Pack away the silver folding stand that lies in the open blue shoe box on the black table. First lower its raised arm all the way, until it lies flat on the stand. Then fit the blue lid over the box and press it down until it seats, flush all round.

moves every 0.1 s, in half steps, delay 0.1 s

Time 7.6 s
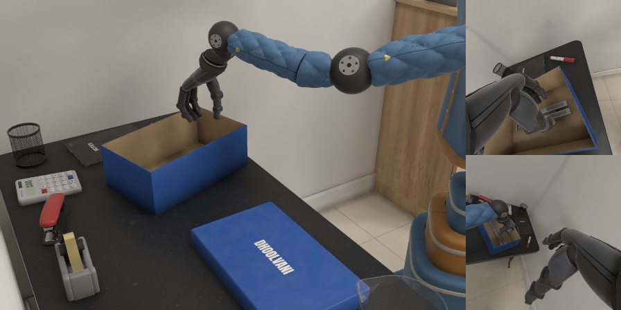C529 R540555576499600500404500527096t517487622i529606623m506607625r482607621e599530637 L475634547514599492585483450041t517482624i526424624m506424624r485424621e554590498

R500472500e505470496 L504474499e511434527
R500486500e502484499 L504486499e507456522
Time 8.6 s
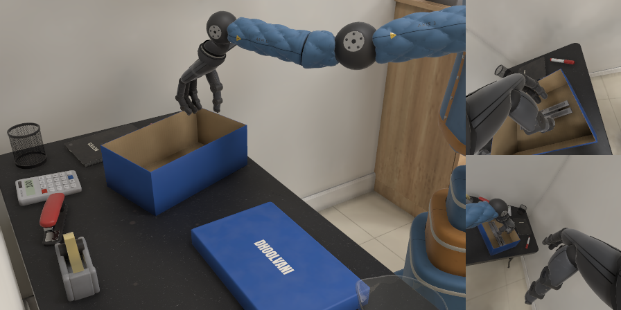C529 R539551576500600500404500527096t517487622i529606623m506607625r482607621e600524636 L476629545516598490583481447047t517485624i526421625m506421624r485421621e556579501

L534478419491540492500m500491500
L539474405489548488500t500505500
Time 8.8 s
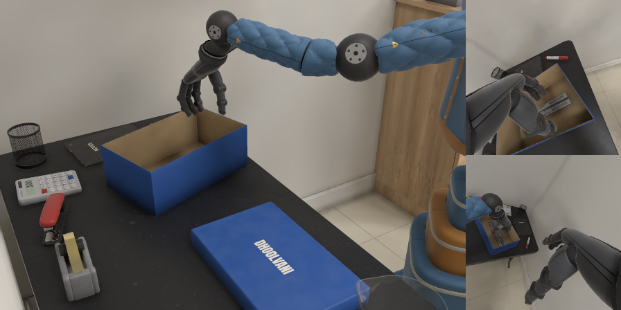C529 R539551576500600500404500527096t517487622i529606623m506607625r482607621e600524636 L479628538516598485575478438065t517494624i527412625m506412624r484412621e556583495

L539472403489550488500
L541478401487550490500
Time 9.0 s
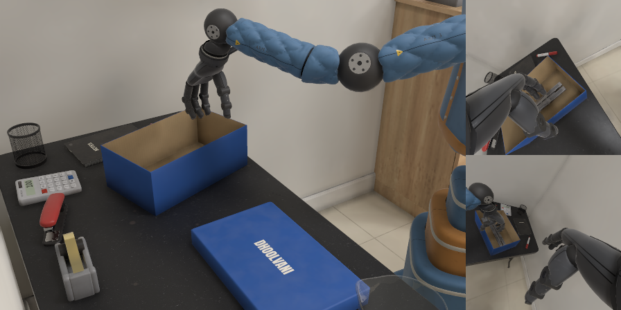C529 R540551576500600500404500527096t517487622i529606623m506607625r482607621e601524636 L482625527517596478561472426070t517497624i527410625m506410624r484410621e556585488

L541484401486550491500
L541490401484550492500
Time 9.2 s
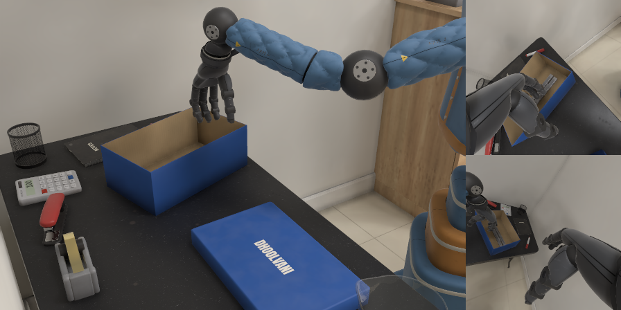C529 R539551576500600500404500527096t517487622i529606623m506607625r482607621e601524636 L486623516514594470545467417070t517497624i527410625m506410624r484410621e556586481

L542494403485550494500
L542498403485550494500
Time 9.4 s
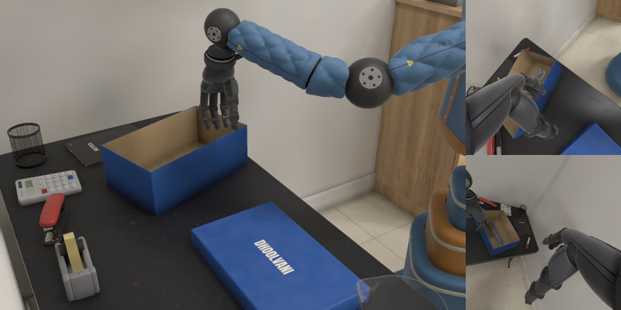C529 R539551576500600500404500527096t517487622i529606623m506607625r482607621e601524636 L490623505510592462528461412071t517497624i527410625m506410624r484410621e556588474

L542502403484550495500
L542508403483550498500
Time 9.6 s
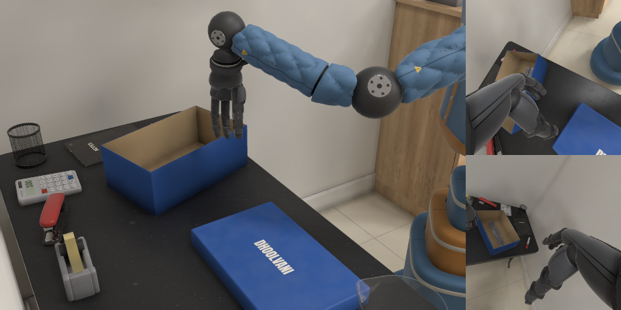C529 R539551576500600500404500527096t517487622i529606623m506607625r482607621e600524636 L494623493504590456510456411071t517497624i528410625m506410624r484410621e558589466

L541516401483548500500e529500413
L542522400484548502500e535488401
